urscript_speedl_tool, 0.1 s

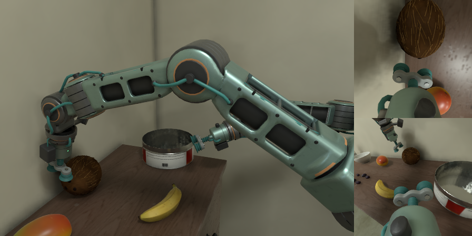R 49 352 783, -93 33 -16, -19 -8 98, 40. L -300 369 646, -22 97 15, 82 26 -52, 40. Camera 1270, 0 33 95, 100 0 0

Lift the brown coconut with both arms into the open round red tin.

speedl(in_tool([0.002, -0.006, 0.004, 0.00, 0.03, 0.03]), a=5) # right
rq_move(0) # right
speedl(in_tool([0.000, -0.002, 0.006, 0.00, 0.00, 0.00]), a=5) # left
rq_move(0) # left
